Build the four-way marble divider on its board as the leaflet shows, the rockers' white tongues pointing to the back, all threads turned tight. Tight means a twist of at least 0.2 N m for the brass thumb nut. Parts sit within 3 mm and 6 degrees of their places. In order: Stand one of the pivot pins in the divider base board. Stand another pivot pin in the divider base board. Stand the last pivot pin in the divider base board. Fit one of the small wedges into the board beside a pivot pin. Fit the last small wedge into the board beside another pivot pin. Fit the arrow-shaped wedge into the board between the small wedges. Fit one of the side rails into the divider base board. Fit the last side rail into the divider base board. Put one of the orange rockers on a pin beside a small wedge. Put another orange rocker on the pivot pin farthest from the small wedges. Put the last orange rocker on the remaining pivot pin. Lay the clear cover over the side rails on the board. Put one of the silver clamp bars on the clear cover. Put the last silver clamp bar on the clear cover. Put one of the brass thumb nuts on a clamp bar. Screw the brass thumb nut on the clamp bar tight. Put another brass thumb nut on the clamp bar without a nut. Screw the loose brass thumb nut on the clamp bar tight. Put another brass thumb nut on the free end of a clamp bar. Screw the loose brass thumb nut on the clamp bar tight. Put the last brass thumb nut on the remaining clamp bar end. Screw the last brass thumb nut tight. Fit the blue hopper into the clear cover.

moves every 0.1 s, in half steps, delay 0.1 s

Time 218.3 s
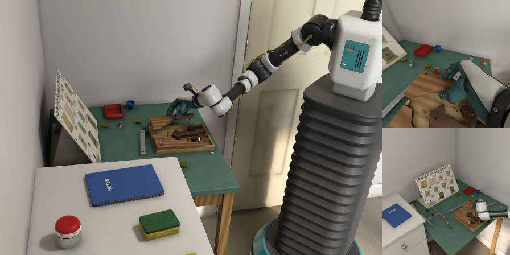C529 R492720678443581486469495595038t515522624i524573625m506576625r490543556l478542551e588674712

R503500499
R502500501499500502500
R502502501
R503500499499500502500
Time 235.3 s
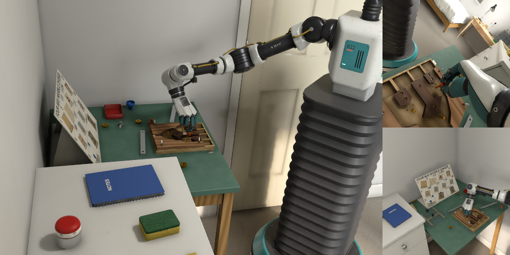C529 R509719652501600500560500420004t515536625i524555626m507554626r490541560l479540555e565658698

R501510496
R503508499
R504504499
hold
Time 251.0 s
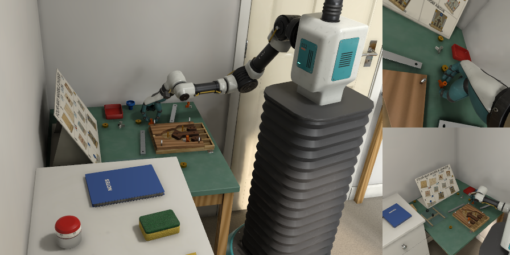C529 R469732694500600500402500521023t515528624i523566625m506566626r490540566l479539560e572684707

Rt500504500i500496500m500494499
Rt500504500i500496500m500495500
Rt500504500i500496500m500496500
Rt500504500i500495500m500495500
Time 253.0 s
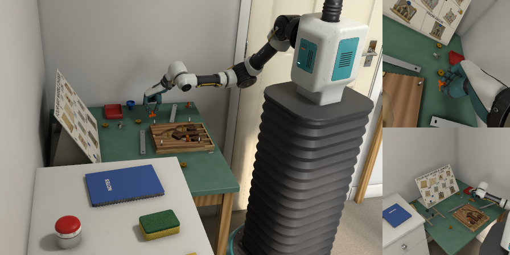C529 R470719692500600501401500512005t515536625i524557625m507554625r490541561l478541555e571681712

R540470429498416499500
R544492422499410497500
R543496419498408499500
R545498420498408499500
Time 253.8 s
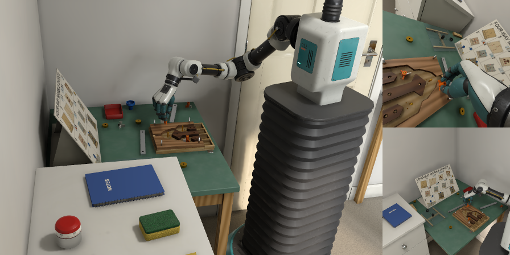C529 R486714664500600501449500414005t515536625i524557625m507554625r490541561l478541555e569676718

R516528471498472499500
R508522488
hold
hold
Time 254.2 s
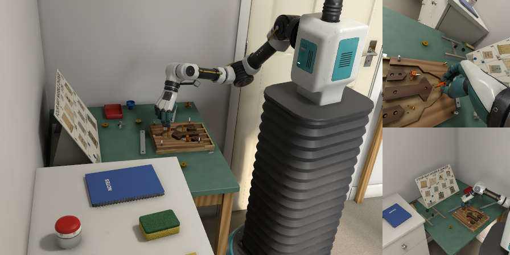C529 R488719659500600500465500406005t515536625i524557625m507554625r490541561l478541555e568679712

hold
R501504498502496501500
R499512497504492499500
R499514497
R501510498
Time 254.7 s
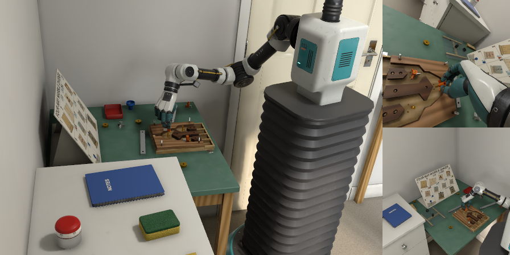C529 R488720659500600501467501405005t515536625i524557625m507554625r490541561l478541555e567680710

R503504499
R503500497
hold
R503496499
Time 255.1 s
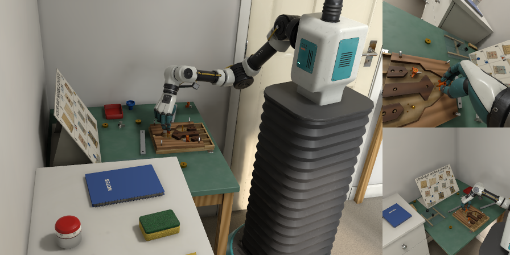C529 R488722659501600502468502405005t515536625i524557625m507554625r490541561l478541555e567681709

R502498501
R499498502
R498498499
hold
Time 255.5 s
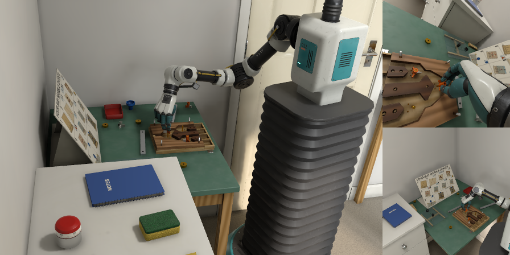C529 R488722659501600502468502405005t515536625i524557625m507554625r490541561l478541555e567681709

R504498495
R506500496
R505504497
R502506501
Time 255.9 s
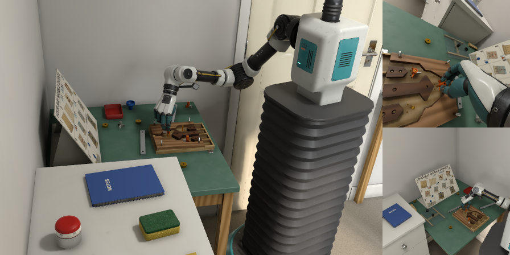C529 R488722659501600502468502405005t515536625i524557625m507554625r490541561l478541555e567681708

hold
hold
hold
R501504498497494501500
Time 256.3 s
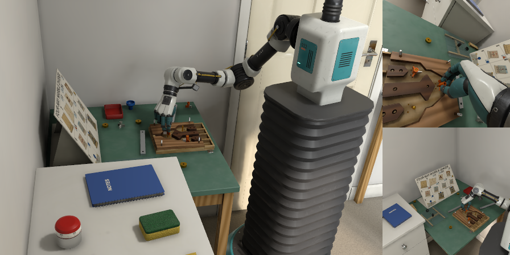C529 R488723659501600502468502405005t515536625i524557625m507554625r490541561l478541555e568681708

R501512498497490501500
R503516499
R503516499500496500500
R502512501
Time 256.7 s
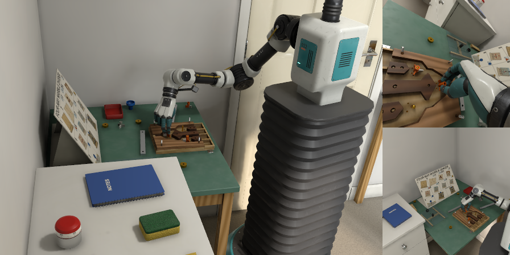C529 R488726659500600500473500404005t515536625i524557625m507554625r490541561l478541555e567681707

R500506500
hold
hold
hold
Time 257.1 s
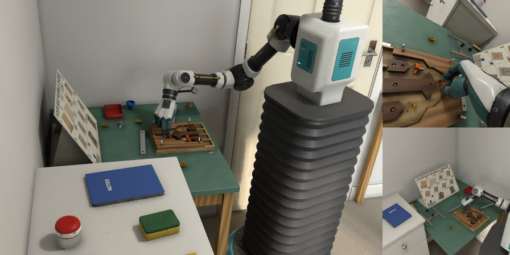C529 R488728659500600500473500404004t515536625i524557625m507554625r490541561l478541555e567682707

Rt501504499i500498500
Rt500501500i500499500m500499500
Rt500499500i500501500m500501500
Rt500497500i500503500m500503500
Rt500495500i500505500m500506500
Rt500495500i500506500m500509500r500500502l500500502
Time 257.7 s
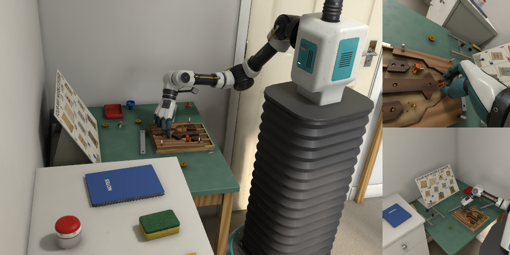C529 R488728659500600500473500404007t516535625i524559625m507555625r490541561l478541555e567682707

Ri500503500m500506500r500499503l501499503
Rt499499500l501498503
Rr500500502l500499503
Rr500500502
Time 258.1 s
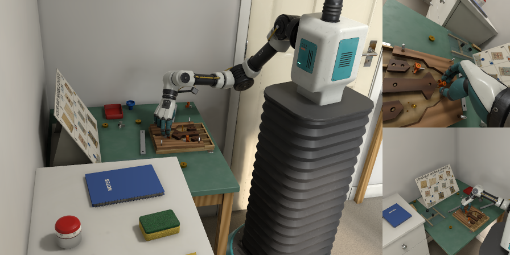C529 R488728659500600500473501404018t515530625i524563626m507563625r490540564l479539558e567682707

R503494499l500500501
hold
R503494499
R503488499
R501480498
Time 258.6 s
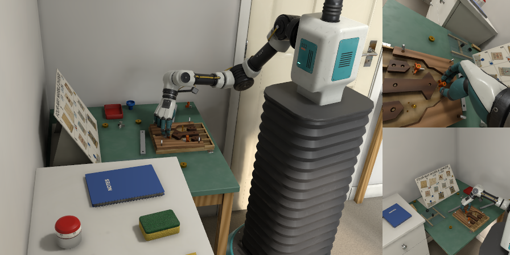C529 R488728659500600500473500404018t515530625i524563626m507563625r490540565l479539559e567682707

R501478498
R501476498
R503472499
R503472499
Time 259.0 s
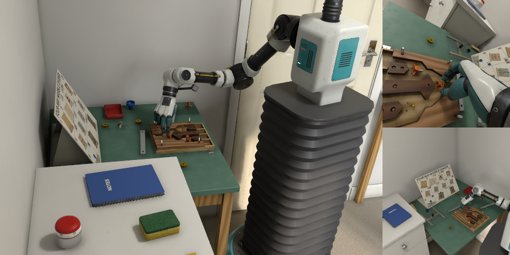C529 R488724659500600500473501404018t515530625i524563626m507563625r490540565l479539559e567681708

R503480499
hold
hold
hold
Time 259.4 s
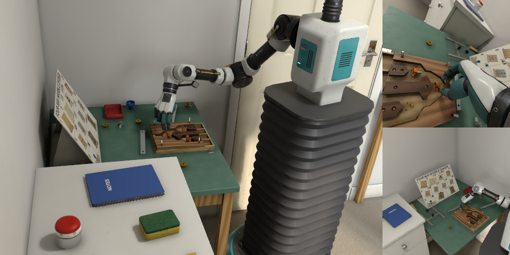C529 R488721659500600500473500404018t515530625i524563626m507563625r490540565l479539559e566680710

hold
hold
R501496498
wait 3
R504482514500514500500t500495500i500505500m500505500
R508470528500532500500
R516472549500554500500
R521486557500570500500i500501500
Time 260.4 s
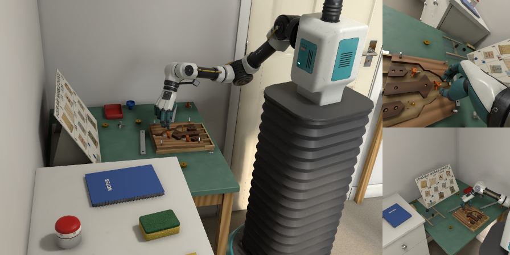C529 R488718661500600501464501407025t515527625i524567625m507567625r490540565l479539559e568678715

R521494564500580500500
R519496563499582502500
R519498563500582500500
R519498563500582500500
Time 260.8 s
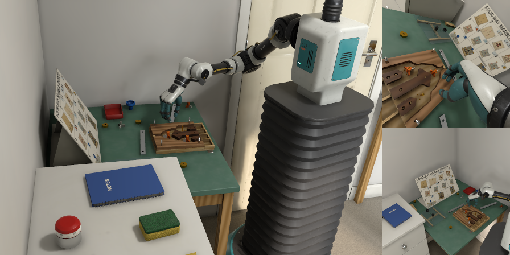C529 R492716674500600500423500437028t515525625i524568626m507568625r490540565l479539559e578670731

R519498563500582500500
R519498565502584501500
R518498567502584501500
R518500567501584498500
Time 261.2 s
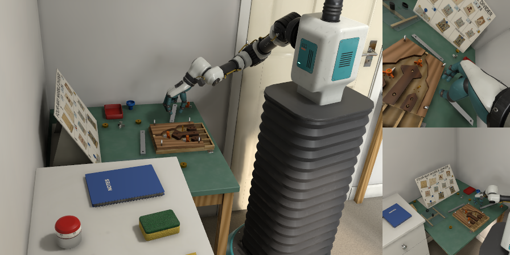C529 R496716687500600500401500487028t515525625i524568626m507568625r490540565l479539559e585665738

R518500567501584498500
R520500568501584498500
R520498568503584499500
R518498567503584499500
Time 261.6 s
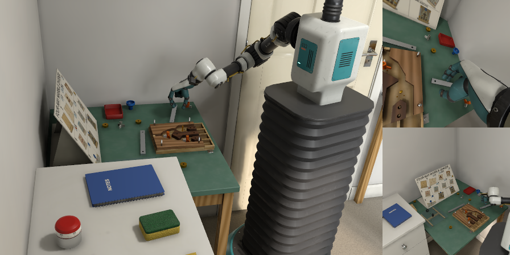C529 R499716700500600499410500543028t515525625i524568626m507568625r490540565l479539559e588665738

R518500567503584499500
R519500565501584498500
R521500566501584498500
R520498568501584496500
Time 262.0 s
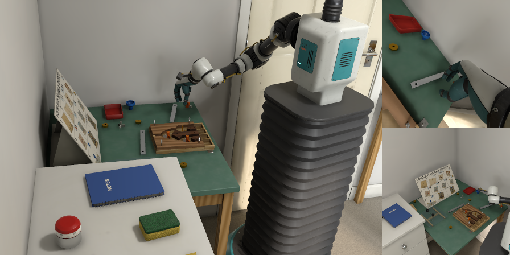C529 R503716714499600499446500584028t515525625i524568626m507568625r490540565l479539559e586667736

R520498568501584496500
R521496566501584498500
R521496566501584498500
R519496565501582498500
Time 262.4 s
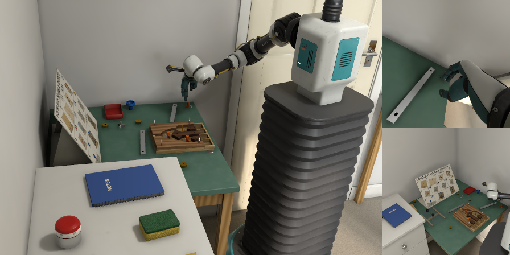C529 R507717727499600500501500600028t515525625i524568626m507568625r490540565l479539559e580663738

R517502558501576498500
R516508549501566498500
R512520533501542498500
R507530517501518498500
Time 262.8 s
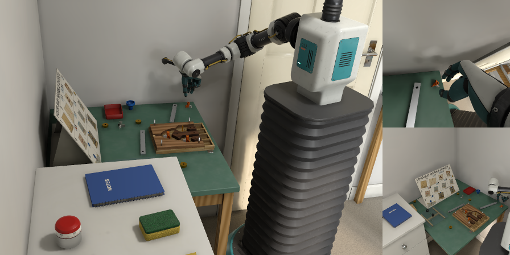C529 R510718739500600500551500586028t515525625i524568626m507568625r490540565l479539559e574656740

R505524504500504500500
hold
hold
R501496498500500500500
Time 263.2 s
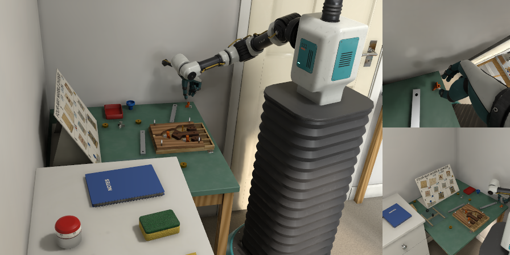C529 R511722742500600500558500582028t515525625i524568626m507568625r490540565l479539559e574660738

hold
R500510500500502500500
R500532500500504500500
R501546498
R501544496500502500500
